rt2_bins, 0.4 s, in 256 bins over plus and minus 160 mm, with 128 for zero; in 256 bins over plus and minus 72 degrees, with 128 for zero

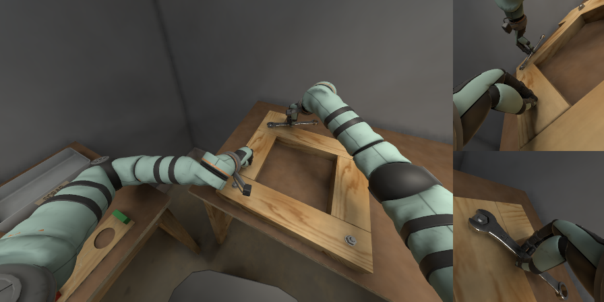R 740 -138 55, 5 -1 -100, 98 18 5, 13, tips 12 24 104, 17 50 106, 3 50 105. L 490 21 48, 30 -16 -94, -88 32 -34, 0, tips 12 -41 102, 17 -46 106, 4 -43 104. Base. Camera 168 17 461, 66 16 -74, 19 -98 -3

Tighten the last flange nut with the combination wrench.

0 126 128 128 128 128 126 255 128 128 128 128 128 128 128 128 128 128 128 128 128 128 128 254 128 128 128 128 128 128 128 128 128 128 128 128
